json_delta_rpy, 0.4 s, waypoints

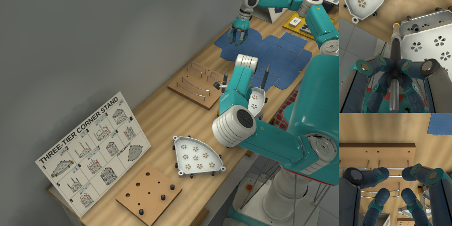R 476 -350 197, 6 30 -95, -56 80 22, 26, tips 0 -20 123, 20 0 123, 0 19 123, -20 0 123. L 330 112 269, -1 1 -100, 88 -47 -2, 11, tips 0 12 123, 12 0 123, 0 -13 123, -12 0 123. Camera 205 987 1268, 27 -57 -77, -91 -42 0

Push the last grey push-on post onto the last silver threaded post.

{"right": {"position": {"x": 0.1, "y": 0.1, "z": 0.0}, "thumb": {"thumb_x": 0.0, "thumb_y": 0.2, "thumb_z": 0.0}, "index": {"index_x": 0.4, "index_y": 0.0, "index_z": 0.1}, "middle": {"middle_x": 0.0, "middle_y": 0.1, "middle_z": 0.0}, "ring": {"ring_x": 0.0, "ring_y": 0.0, "ring_z": -0.2}}, "left": {"position": {"x": 0.0, "y": -0.4, "z": -13.0}, "rotation": {"roll": 0.0, "pitch": 0.0, "yaw": 0.1}, "grip": 0.00, "thumb": {"thumb_x": 0.0, "thumb_y": -9.6, "thumb_z": -5.1}, "index": {"index_x": -14.0, "index_y": 2.0, "index_z": -8.1}, "middle": {"middle_x": 0.0, "middle_y": 13.9, "middle_z": -7.8}, "ring": {"ring_x": 12.1, "ring_y": 2.0, "ring_z": -6.8}}}
